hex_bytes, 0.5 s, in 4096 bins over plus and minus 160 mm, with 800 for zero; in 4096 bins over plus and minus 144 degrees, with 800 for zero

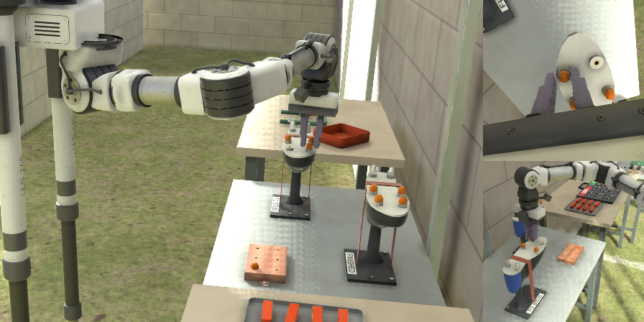R 188 477 1559, 0 100 1, -97 0 25, 22. Base. Camera 1390, 2 32 95, 100 -5 0

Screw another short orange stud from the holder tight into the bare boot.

8067FE8058017FE489CD6800800800
